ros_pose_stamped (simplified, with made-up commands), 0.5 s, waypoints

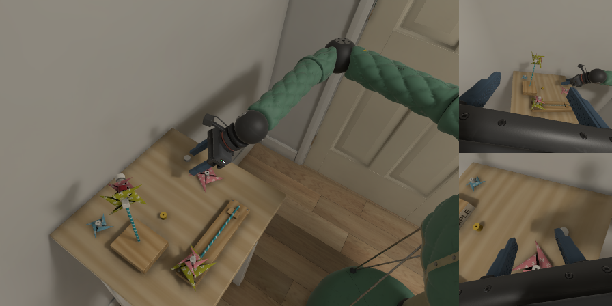R 839 -27 62, 65 27 -71, 38 -93 -1, 62. L 549 407 342, 88 -43 -19, -44 -90 -1, 110. Camera 623 473 782, 14 -61 -78, -94 -32 8
right_pose: {position: {x: 0.8385, y: -0.0273, z: 0.0621}, orientation: {x: -0.907, y: -0.175, z: -0.376, w: 0.076}}
right_gripper: {position: 0.0617}
left_pose: {position: {x: 0.5487, y: 0.4065, z: 0.3423}, orientation: {x: 0.751, y: -0.178, z: 0.620, w: 0.138}}
left_gripper: {position: 0.1100}

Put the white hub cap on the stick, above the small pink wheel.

right_pose: {position: {x: 0.8709, y: -0.0722, z: 0.0502}, orientation: {x: -0.910, y: -0.158, z: -0.376, w: 0.069}}
left_pose: {position: {x: 0.5490, y: 0.4070, z: 0.3420}, orientation: {x: 0.751, y: -0.178, z: 0.620, w: 0.138}}
